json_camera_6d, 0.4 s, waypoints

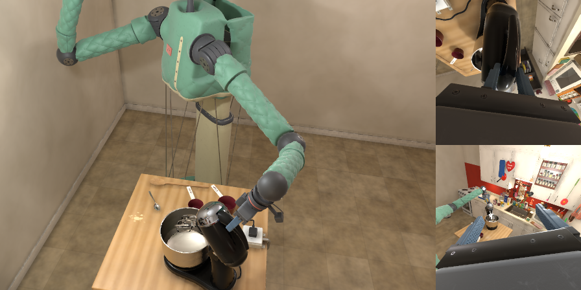R -534 -643 1447, 37 67 -65, -82 -9 -57, 110. L 50 253 1142, -52 65 56, -49 32 -81, 35. Camera 1309, 6 -76 -64
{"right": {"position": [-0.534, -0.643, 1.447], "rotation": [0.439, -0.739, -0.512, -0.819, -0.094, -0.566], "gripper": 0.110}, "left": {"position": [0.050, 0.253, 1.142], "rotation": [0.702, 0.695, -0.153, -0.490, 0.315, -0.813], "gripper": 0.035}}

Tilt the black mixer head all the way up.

{"right": {"position": [-0.531, -0.642, 1.446], "rotation": [0.439, -0.739, -0.510, -0.819, -0.095, -0.566], "gripper": 0.110}, "left": {"position": [0.054, 0.254, 1.141], "rotation": [0.709, 0.689, -0.153, -0.483, 0.315, -0.817], "gripper": 0.050}}
